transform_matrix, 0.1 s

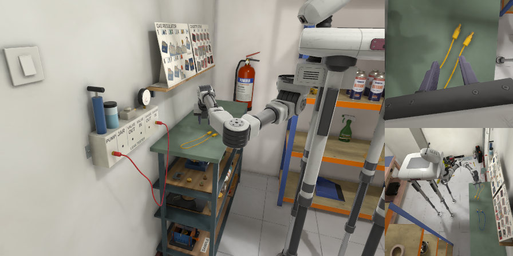R 660 -56 913, 17 -46 -87, -94 -34 0, 39. Base. Camera 212 1122 1392, 37 -85 -38, -91 -41 1
matrix: 0.293 -0.941 0.169 0.660 -0.819 -0.338 -0.463 -0.056 0.493 -0.003 -0.870 0.913; gripper: 0.039
base: 0.000 0.000 0.000

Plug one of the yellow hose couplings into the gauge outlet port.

matrix: 0.145 -0.986 0.088 0.647 -0.855 -0.169 -0.490 -0.087 0.498 -0.004 -0.867 0.890
